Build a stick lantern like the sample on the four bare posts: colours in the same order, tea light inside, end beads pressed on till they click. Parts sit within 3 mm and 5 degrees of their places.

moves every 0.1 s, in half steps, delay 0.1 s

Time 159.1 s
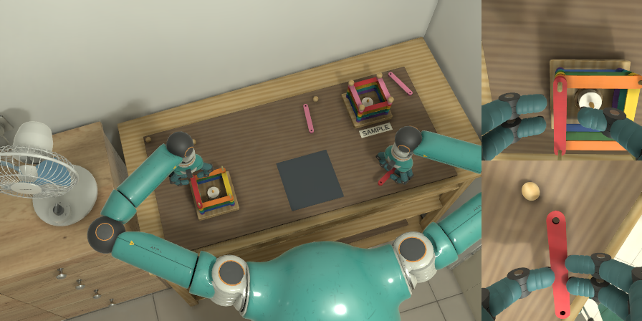C565 R592879413500600500572500431009t500485629i512511631m488511631e656808374 L440863406500600500598500522028t500523630i512479630m488478630e398805342

R390478495498472500500 L483484609500516500500e536506579
R390484493498472500500 L485486608500516502500
R390484493500474500500 L483486609500516502500
R390484495500474502500e412498567 L483486607500516502500
R390484495500472502500 L483488603502516500500
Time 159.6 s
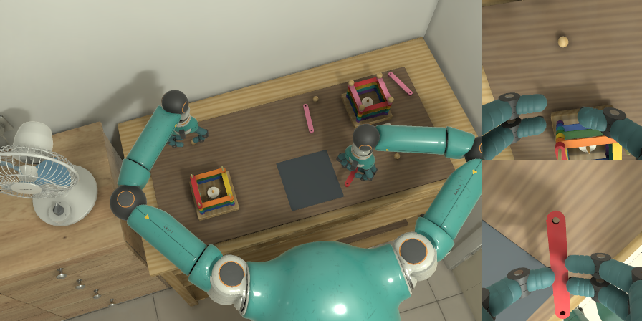C565 R562874412501600500587499451009t500485629i512511631m488511631e637809396 L436858436501600499600500507028t500523630i512479630m488478630e408808364

R392484495500472500500 L488490578502512502500
R392484493500472500500 L491494546502508502500
R390484493500472502500 L495496522
R390484493500474502500
R390482495502472502500e394492519
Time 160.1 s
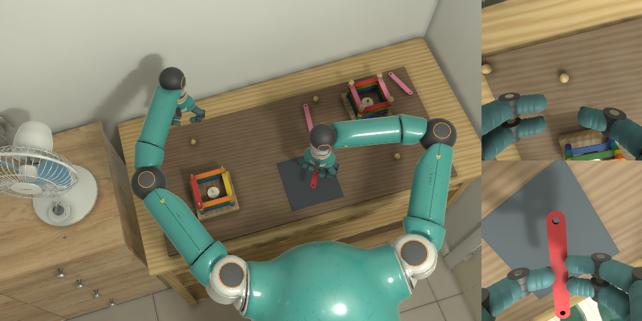C565 R533869410500600499597499475009t500485629i512511631m488511631e610809409 L433856450500600500600500499028t500523630i512479630m488478630e420809378

R390484495502472500500e390486509
R390484495500472500500 L500500500
R390482495500472502500
R394490493500474502500
R390482495502472502500
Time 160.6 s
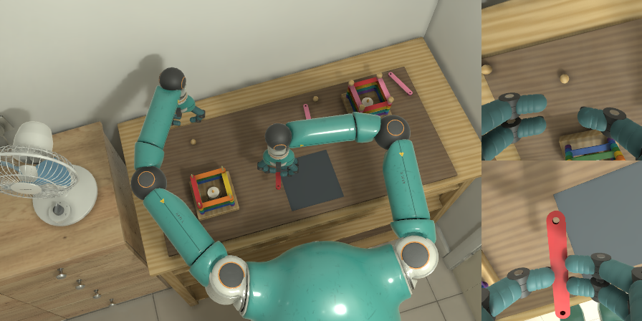C565 R503865409501600499600499501009t500485629i512511631m488511631e580808411 L433856450500600500600500499028t500523630i512479630m488478630e421809378

R390482495502472500500
R394484495502474500500
R406486495500476502500
R422488496500480502500
R454492499
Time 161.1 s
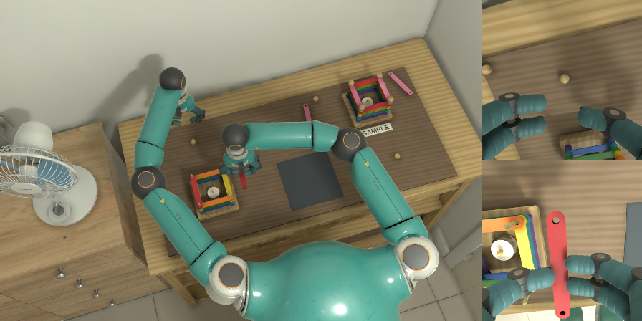C565 R476861407501600499597499525009t500485629i512511631m488511631e552807402 L433856450500600500600500499028t500523630i512479630m488478630e420809378

R486498500502498502500
hold
hold
hold
hold
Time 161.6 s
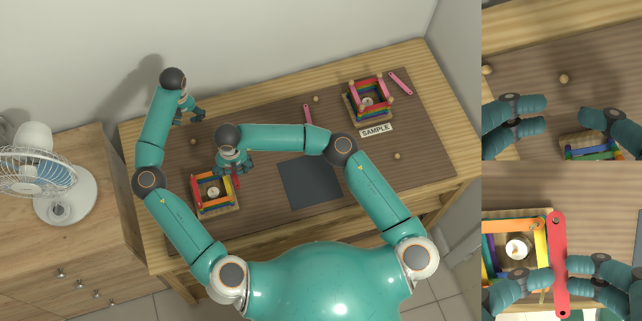C565 R472860407500600500596500528009t500485629i512511631m488511631e546807399 L433856450500600500600500499028t500523630i512479630m488478630e420809378

R480506487
R463512475
R467514475
R484514488t500503499i500496498
R494514498
